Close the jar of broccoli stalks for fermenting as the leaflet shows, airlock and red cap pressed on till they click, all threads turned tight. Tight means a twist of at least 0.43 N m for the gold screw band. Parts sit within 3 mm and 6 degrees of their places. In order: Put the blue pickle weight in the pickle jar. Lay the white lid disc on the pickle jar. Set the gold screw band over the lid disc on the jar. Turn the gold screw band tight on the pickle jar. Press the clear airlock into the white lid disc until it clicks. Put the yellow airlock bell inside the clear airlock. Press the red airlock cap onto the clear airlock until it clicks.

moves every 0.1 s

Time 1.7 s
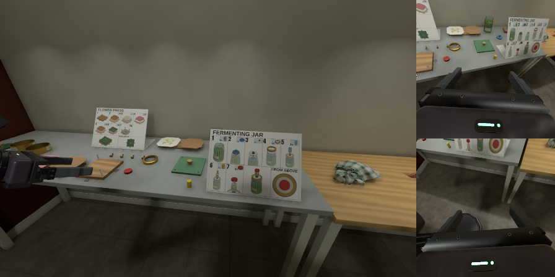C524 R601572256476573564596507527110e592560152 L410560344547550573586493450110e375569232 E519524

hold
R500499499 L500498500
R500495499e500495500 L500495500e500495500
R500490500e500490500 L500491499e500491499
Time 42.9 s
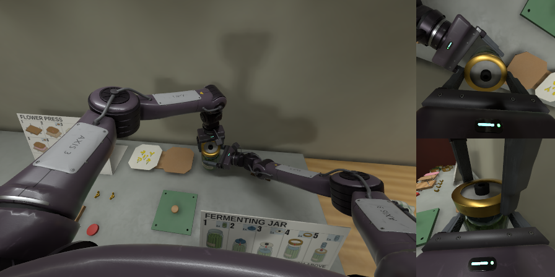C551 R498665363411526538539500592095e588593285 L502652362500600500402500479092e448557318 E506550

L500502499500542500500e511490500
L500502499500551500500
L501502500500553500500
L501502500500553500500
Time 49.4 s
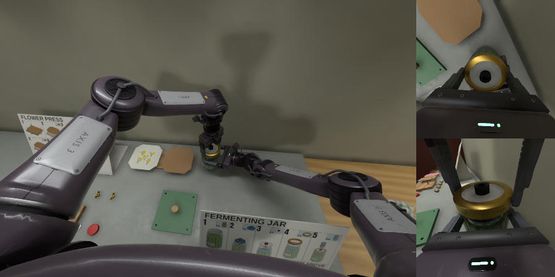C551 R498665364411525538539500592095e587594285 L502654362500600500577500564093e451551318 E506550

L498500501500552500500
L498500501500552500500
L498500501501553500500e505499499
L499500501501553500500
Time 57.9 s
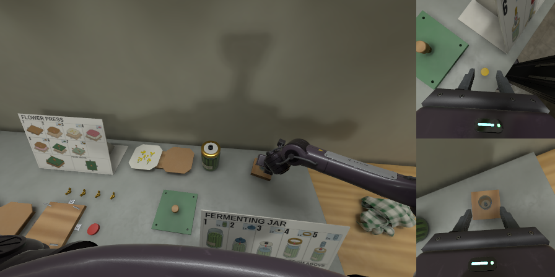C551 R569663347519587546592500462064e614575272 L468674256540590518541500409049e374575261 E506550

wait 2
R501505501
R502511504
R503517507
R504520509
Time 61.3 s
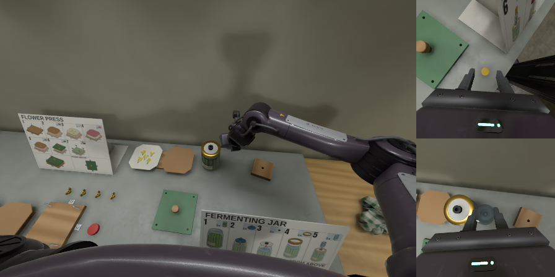C551 R521639362494587548599500513035e592570295 L468674256540590518541500409049e374575260 E506550

R457478505500489500500
R461486504500490500500
R468495502500492501500
R482505500500495501500
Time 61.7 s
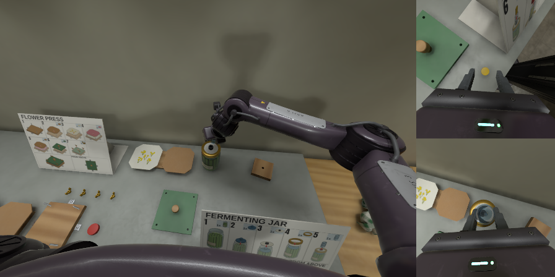C551 R503632364486587547596500528035e581567301 L468674256540590518541500409049e374575260 E506550

R496511499
R502510499
R502506499
R501503499
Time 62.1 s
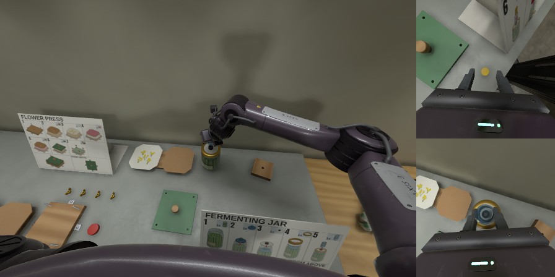C551 R502637364485587546595500530035e580569301 L468674256540590518541500409049e374575260 E506550

hold
hold
hold
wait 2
R501499498
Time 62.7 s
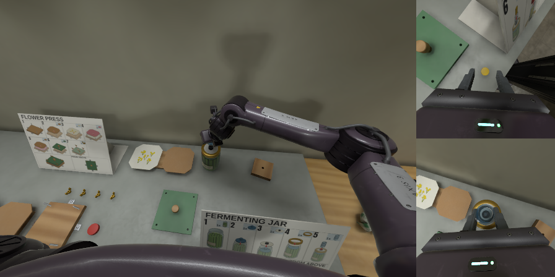C551 R502637364485587546595500530035e580569301 L468674256540590518541500409049e374575260 E506550

R500500498
R500502497
R500504497
R500506497
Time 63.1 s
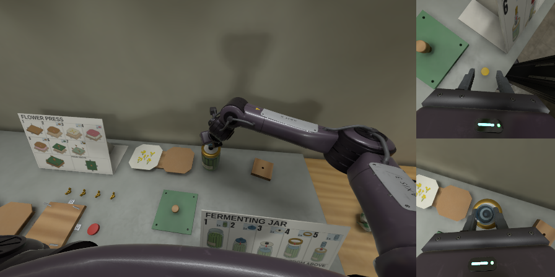C551 R502638363485587546595500530035e580569301 L468674256540590518541500409049e374575260 E506550

R501506498
R501504499
R502504499
hold
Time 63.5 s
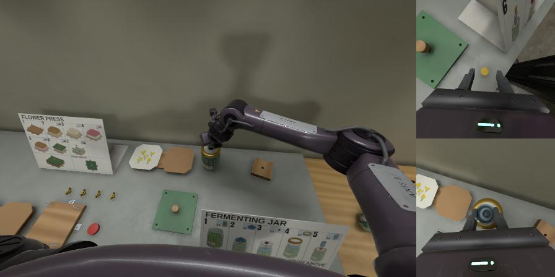C551 R501639364485587547595500530035e580570302 L468674256540590518541500409049e374575261 E506550

hold
R502502500
R502500500
R502500501
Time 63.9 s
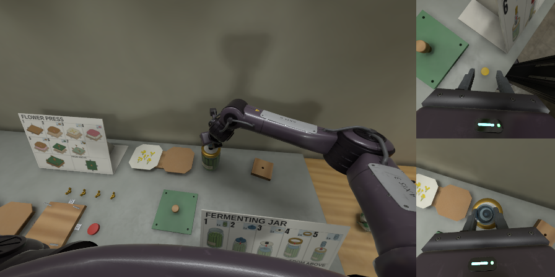C551 R502639364485587546595501530035e580570301 L468674256540590518541500409049e374575261 E506550

R502500502
R501500500
R501501499
R501502499
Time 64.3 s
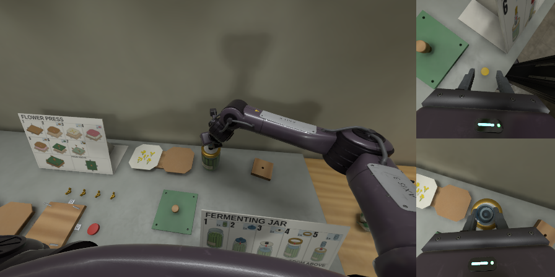C551 R502640364485587546595500530035e580570301 L468674256540590518541500409049e374575261 E506550

hold
hold
hold
R501503499
R501507499
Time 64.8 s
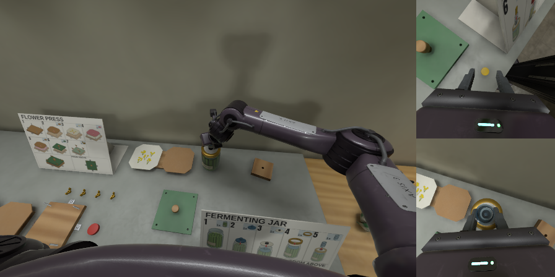C551 R502641364485587546595500530035e580571301 L468674256540590518541500409049e374575260 E506550

R501510499
R501510499
R502511499
R501516500
